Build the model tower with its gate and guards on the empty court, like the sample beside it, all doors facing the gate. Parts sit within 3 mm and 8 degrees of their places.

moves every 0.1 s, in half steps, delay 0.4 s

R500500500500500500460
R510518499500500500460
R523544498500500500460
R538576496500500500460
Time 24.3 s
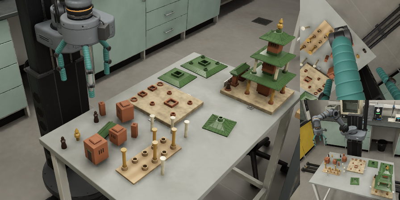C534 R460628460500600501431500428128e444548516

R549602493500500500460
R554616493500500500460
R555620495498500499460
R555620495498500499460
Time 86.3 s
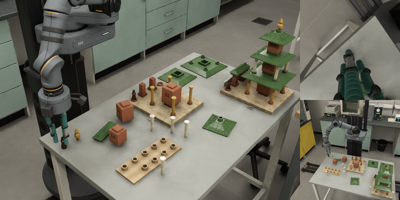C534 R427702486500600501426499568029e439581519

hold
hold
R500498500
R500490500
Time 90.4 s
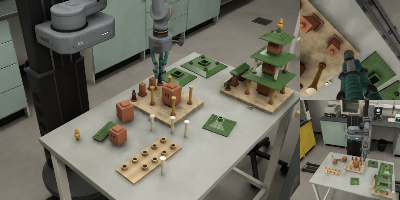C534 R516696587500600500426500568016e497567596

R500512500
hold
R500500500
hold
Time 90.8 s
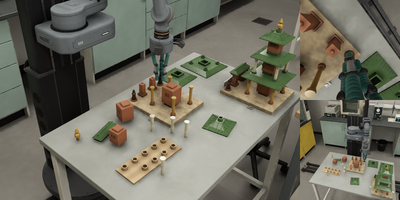C534 R516698587499600501426499568016e499569595

hold
hold
hold
hold
R500500500500500500513
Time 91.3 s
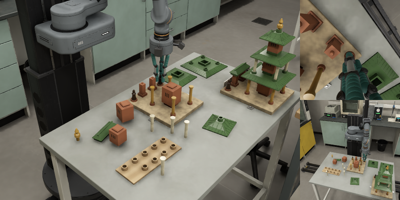C534 R516699587499600501426499568016e500570595

hold
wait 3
R500492500
R500478500
R500466500
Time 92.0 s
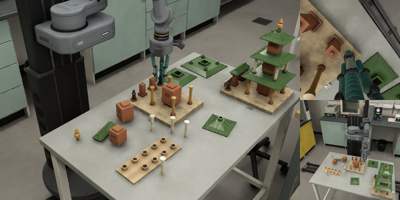C534 R516699587499600501426499568029e500570595

R500460500499500502540
R499448494499498502540
R493432489500498500540
R479422470500498500540
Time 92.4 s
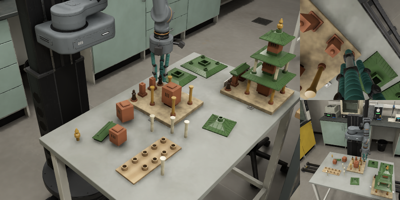C534 R517697587499600501426499568029e498568595

R460416447500496500536
R447426427502494501500
R438444414502494501500
R434464406501492503500
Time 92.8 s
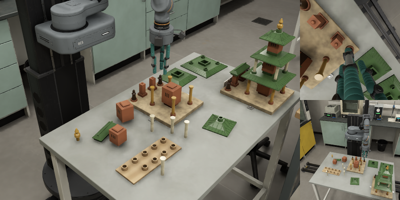C534 R516685586499600500426499567042e492559597

R430478404499492502500
R428492401499492502500
R428504401501492503500
R428518401501492503500
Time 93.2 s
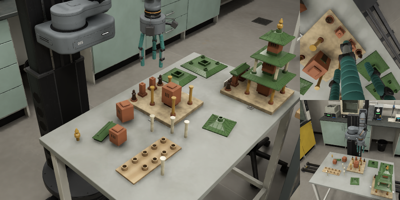C534 R506670571500600501423500564077e479548593

R428528403499492502500e480522423
R431536407497492501500
R433544411497492501500
R436554410499492502500
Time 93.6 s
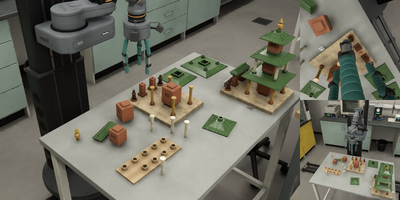C534 R491667550500600501419499559077e473546580

R439562412499492502500
R443570422497494501500
R449578430497496501500
R462574448497496501500
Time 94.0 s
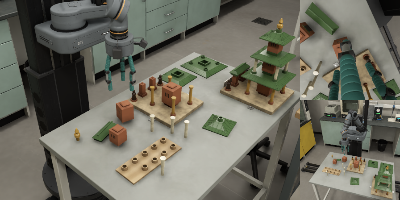C534 R476675530500600501416499554077e469552561

R476564466
R489540484
R498516496
hold
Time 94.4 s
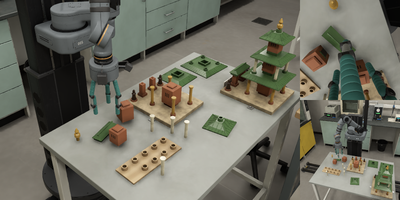C534 R464690512500600502413499550077e463564539

hold
R501502498
R501514498
R500528500
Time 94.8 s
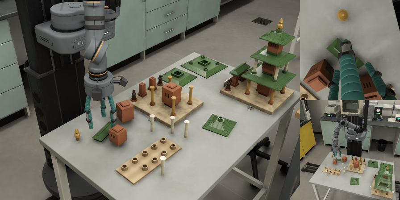C534 R460699508500600501413499549078e461572532

R500534500
R498532499e498528492
R500526500e499522497
R499518502500498500477
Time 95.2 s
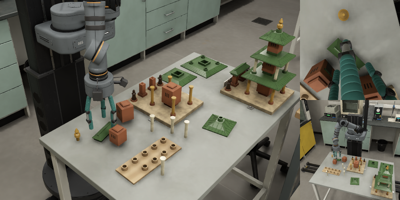C534 R461701508500600501413499549077e461573531

R500508500
hold
hold
hold
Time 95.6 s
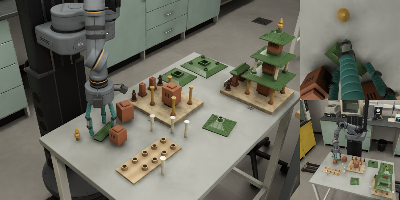C534 R460708508500600501413499549078e461579529

hold
hold
R500500500500500500493
hold
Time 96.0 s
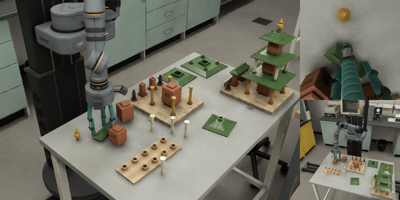C534 R460709507500600501412499548061e461580529

R500492500
R500482500
R502460501500502500500
R502438504
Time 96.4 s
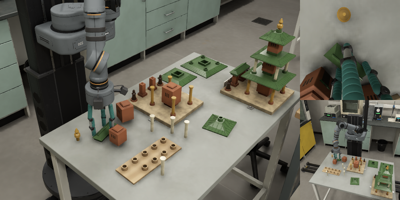C534 R460709508500600501412499548060e461580529

R504410509500504500500
R509390515500506500500
R519386531502508501500
R530392547503508499500
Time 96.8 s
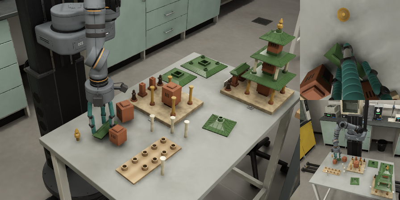C534 R461704508500600501413499549060e461576531

R542410569503508499500
R553434585502510501500
R562466598500510500500
R566492605501510498500
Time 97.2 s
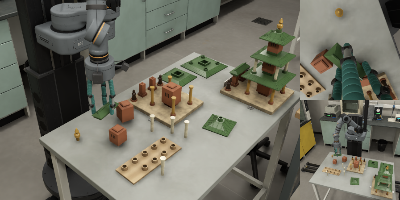C534 R463682511500600500415500552060e463559544

R566512605503510499500
R566526602503510499500
R564536601501510498500
R562544600501508498500
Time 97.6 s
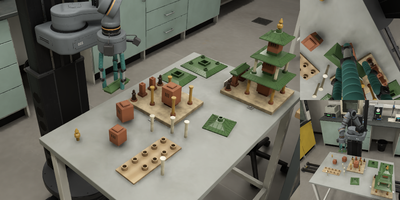C534 R473667529500600500419500558060e467548566

R560550597501508498500e545528538
R555552589501506498500e548536537
R543548567501504498500
R529540544
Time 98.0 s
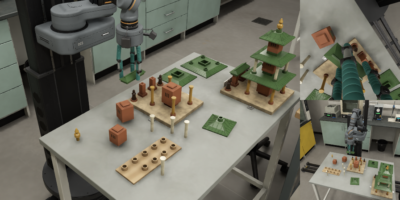C534 R487673551499600500423499564060e473548578

R516524520
hold
hold
hold
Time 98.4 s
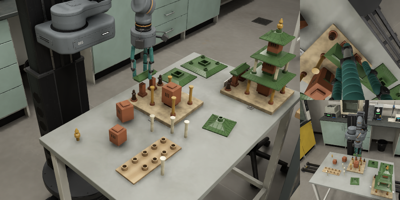C534 R498684570499600500426499567060e483555585

hold
R498502499499502502500
hold
R498506499
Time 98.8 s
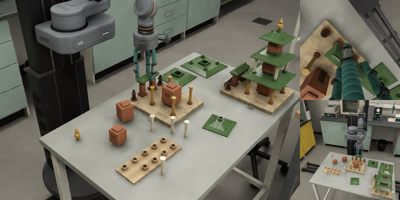C534 R500687573500600501426499567060e486557586

R500510500
R500510500
R500510500
R500508500
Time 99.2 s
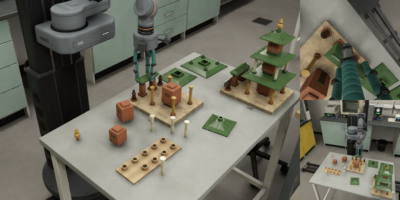C534 R500687573499600500427499568060e486557586

hold
hold
R500502500500500500518
hold
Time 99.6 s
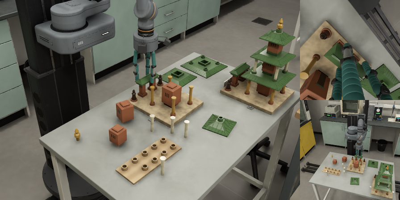C534 R500689573499600500427499568060e487559584

hold
hold
hold
hold
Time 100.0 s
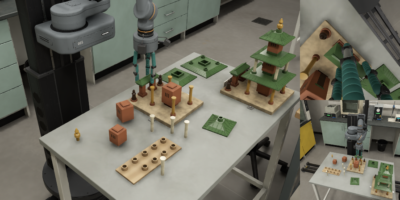C534 R500690573499600501427499568062e488559584

R500494500
R500474500
R504456505500500500492
R522454518500498500500
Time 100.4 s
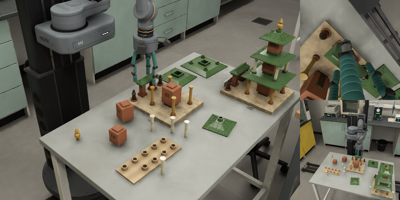C534 R500690573499600500427499568078e488559584

R543464537500494500500
R572478559499490502500
R590488575500488500500
R596498584500484500500
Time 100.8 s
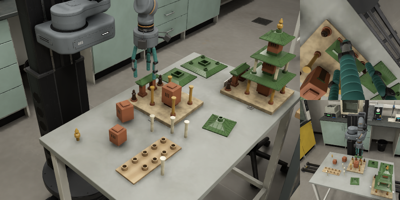C534 R501683574499600500427499568074e485555587

R598508585501480498500
R598514585501478498500
R599520583503478499500
R599526583503478499500
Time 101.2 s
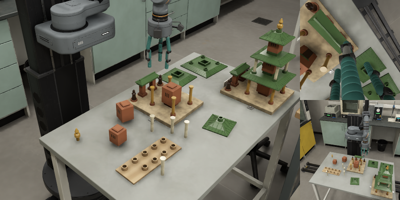C534 R517679587499600499422499562070e488554599

R597530582502478497500
R596534581502480497500e552566545
R592540579502482497500
R592546576502482497500
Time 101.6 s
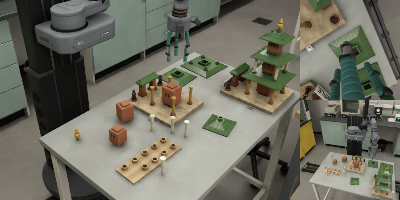C534 R538682606498600499413498549070e500561610

R587550569502486497500
R569550552502490497500
R544542535502494497500
R521522515
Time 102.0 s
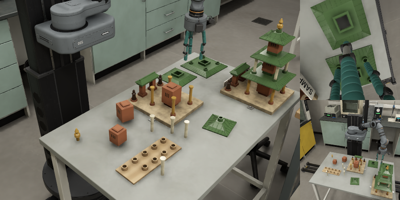C534 R558690624498600499406498535070e513576620

R508508503
hold
hold
hold
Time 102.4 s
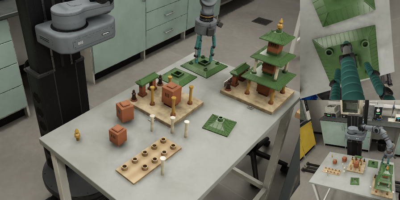C534 R570699634498600499404498529070e522592626

R501502498
R501512498
R503524499
R502526501
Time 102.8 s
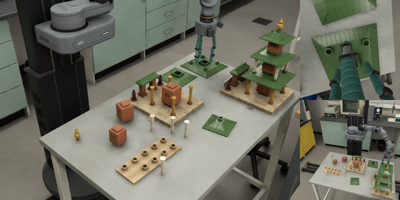C534 R570700634499600500404499529070e522593626

R500520500501500498477
hold
hold
hold
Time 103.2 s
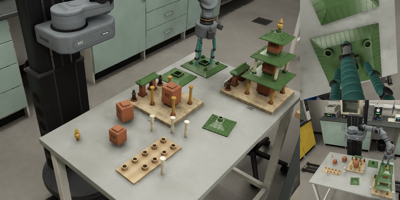C534 R571703634499600500404499529070e523596626

hold
hold
R500500500500500500493
hold
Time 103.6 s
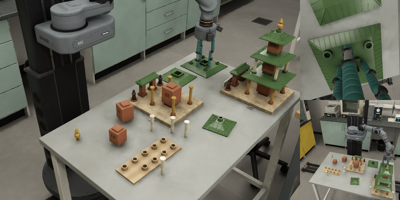C534 R571705634500600500404500529053e523597626

hold
R500494500
R499484497
R493464484
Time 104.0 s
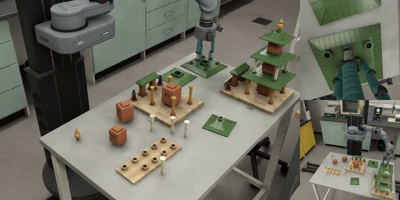C534 R571705634500600500404500529052e523597626

R483446466
R468430438
R454426415502498501500
R447430401
R443438398499498502500
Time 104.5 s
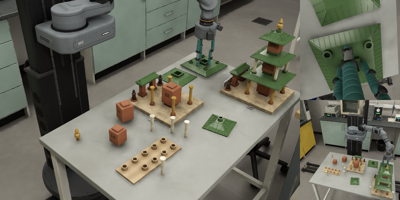C534 R570702633499600500404499529052e522594625

R444444397499496502500e457442445
R444448394
R440452392499498502500
R442456388499498502500
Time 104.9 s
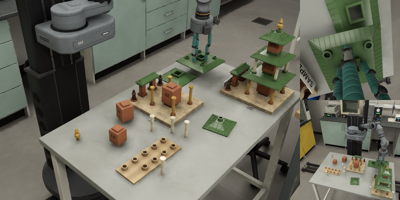C534 R561688616500600501404500528052e516576615

R442462388499496502500
R441468387
R439474386500498500500
R439480386500498500500
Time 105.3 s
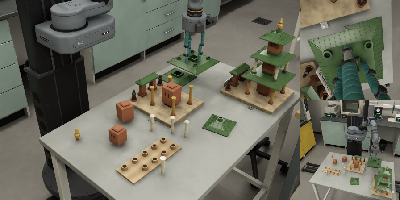C534 R549677593500600501403500526052e506563602

R441492387
R443506396
R459522422500498500500
R475530454
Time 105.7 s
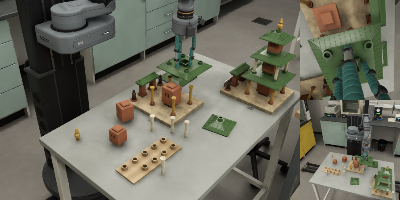C534 R537670569500600501403500523052e498556588

R488520481
hold
hold
hold
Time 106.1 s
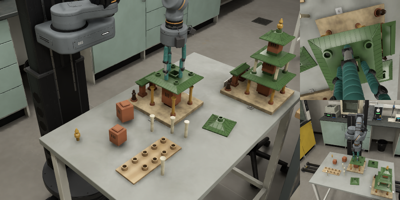C534 R526672547500600501402500522052e494556574

hold
R499496502
R498498503501502498500
R498502503
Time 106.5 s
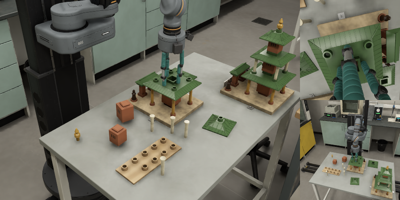C534 R524675545499600500402499522052e495557571

R499506502
R500508500
R500508500
R499506502
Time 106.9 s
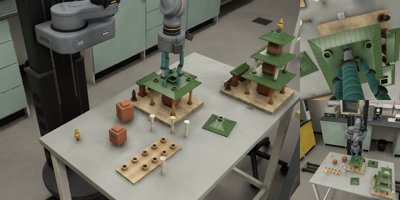C534 R524676545500600501402500522052e495557571

R499504502
R500496500
hold
R500496500
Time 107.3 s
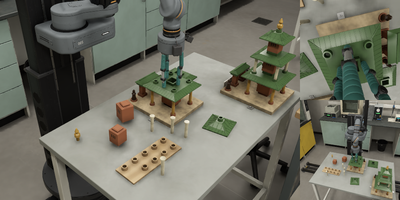C534 R524678545500600501403500522052e496559570

hold
hold
hold
R500500500500500500517
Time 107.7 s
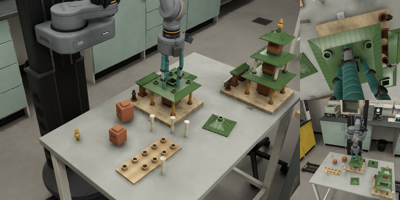C534 R524678545500600501403500522052e496559570

hold
hold
hold
R499500502
hold
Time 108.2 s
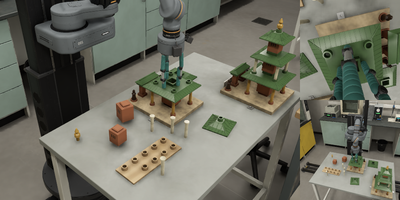C534 R524678545500600501403500522053e496559570

R500498500
R500488500
R498474496500500500462
R491464485
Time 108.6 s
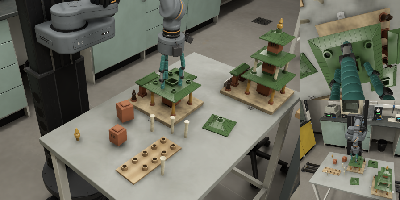C534 R524678545500600501403500522069e496559570

R483462466
R469474436
R456494411499500502500
R451516401
